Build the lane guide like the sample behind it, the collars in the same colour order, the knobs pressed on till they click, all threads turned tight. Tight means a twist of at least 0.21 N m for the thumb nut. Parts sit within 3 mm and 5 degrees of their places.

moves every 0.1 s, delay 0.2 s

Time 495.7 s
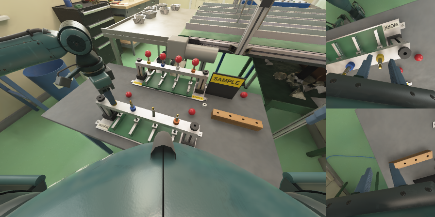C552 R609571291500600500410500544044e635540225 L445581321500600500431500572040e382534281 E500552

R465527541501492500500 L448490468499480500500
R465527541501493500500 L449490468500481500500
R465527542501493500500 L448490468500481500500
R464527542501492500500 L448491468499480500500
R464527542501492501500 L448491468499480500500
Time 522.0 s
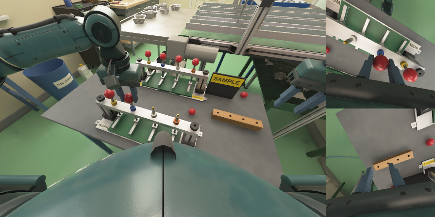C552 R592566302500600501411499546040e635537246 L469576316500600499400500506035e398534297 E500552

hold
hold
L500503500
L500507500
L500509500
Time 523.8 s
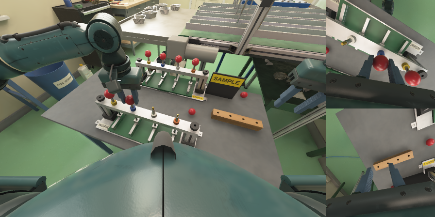C552 R592566302500600501411499546040e635537246 L469578316501600500400501506035e397535296 E500552

L500500500500500500519
hold
hold
hold
hold
hold
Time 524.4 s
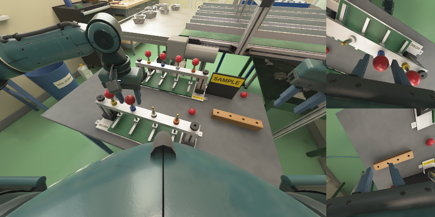C552 R592566302500600501411499546040e635537246 L469578316501600500400501506054e397535296 E500552

hold
hold
hold
hold
hold
hold
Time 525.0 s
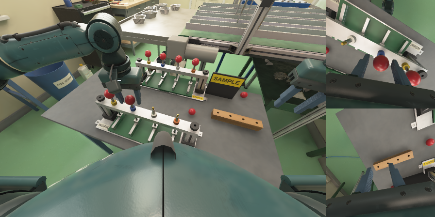C552 R592566302500600501411499546040e635537246 L469578316501600500400501506054e397535296 E500552

hold
L500500500499500501500e501492500
Le499482498
L500500500e498476496
Le498476495
Le500480496
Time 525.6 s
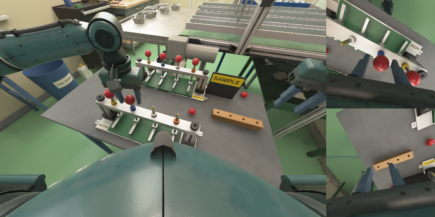C552 R592566302500600501411499546040e635537246 L469578316500600499400500506054e398532296 E500552

L500500500
hold
hold
L500490500500500499504
L501478500501500499500
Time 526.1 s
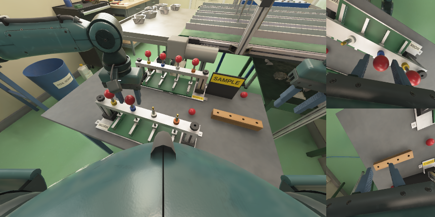C552 R592566302500600501411499546040e635537246 L469578316500600499400500506054e397524295 E500552

L506464502
L515460504e517478505
L532480509e531485515
L547509512e542497523
L551528514e547507525
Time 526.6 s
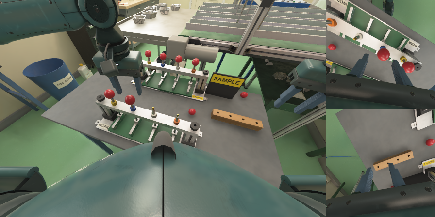C552 R592566302500600501411499546040e635537246 L472565317501600500400501506058e400518295 E500552

L550535514e548514523
L549538513e547516519
L549539513
L549538513500500500500
L549538513
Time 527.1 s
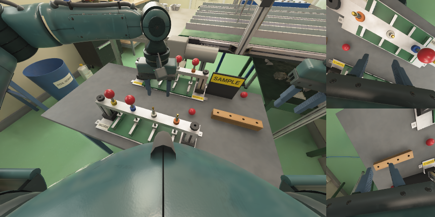C552 R592566302500600501411499546040e635537246 L497577324500600499400500506058e424521307 E500552

L550539513
L549538513
L546537513e550522494
L542534512
L531528509
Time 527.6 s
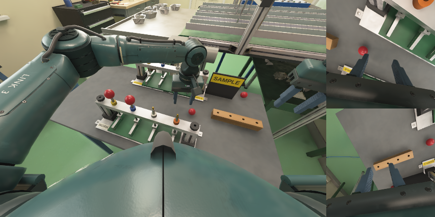C552 R592566302500600501411499546040e635537246 L526599332500600499400500506058e458535311 E500552

L518523505
L507514503
L502505501
hold
hold
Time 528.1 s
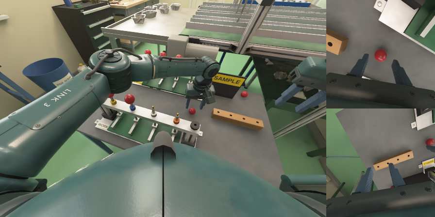C552 R592565302500600501411499546040e635537246 L537609336500600499400500506058e469541308 E500552

L499511500
L499521500
L499526500
L499522501
L500514500
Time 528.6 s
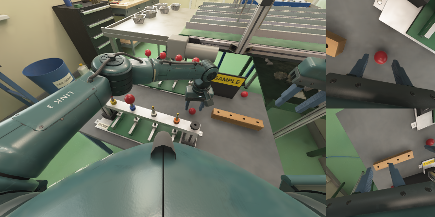C552 R592565302500600501411499546040e635537246 L537614336500600499400500506058e469544307 E500552

L500505500
hold
hold
L500500500500500500460
L500500500500500500460
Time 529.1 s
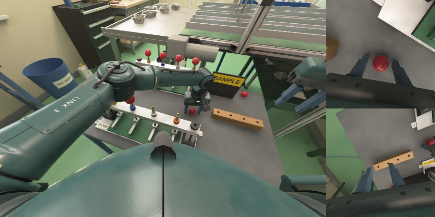C552 R592565302500600501411499546040e635537246 L537620336500600499400500506058e470548307 E500552

L500500500500500500460
L500500500500500500460
L500500500500500500462
hold
L499493500
